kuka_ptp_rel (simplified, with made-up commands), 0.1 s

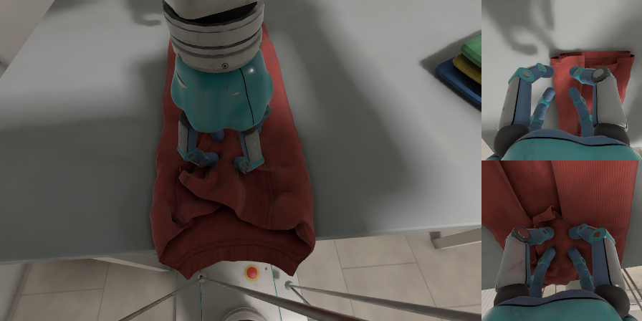R joints 85 19 -100 109 -105 67 84, 287 -15 18, 0 -1 -100, -89 -46 1, 33, tips 0 -24 122, 23 0 123, 0 23 123, -23 0 123. L joints 79 18 -73 58 -104 77 5, 567 42 82, 13 -6 -99, 62 -77 12, 34, tips 0 24 123, 24 0 123, 0 -24 123, -24 0 123. Torso joints 461. Base. Head -8 60. Camera 143 -9 236, 49 -7 -87, -14 -99 0

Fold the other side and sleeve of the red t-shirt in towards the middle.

R: GRIP(15.7)
R: SET_thumb({thumb_x 0.0, thumb_y 1.2, thumb_z -1.0})
R: SET_index({index_x -2.8, index_y 0.0, index_z -1.1})
R: SET_middle({middle_x 0.0, middle_y -2.8, middle_z -1.1})
R: SET_ring({ring_x 2.6, ring_y 0.0, ring_z -1.1})
L: GRIP(34.3)
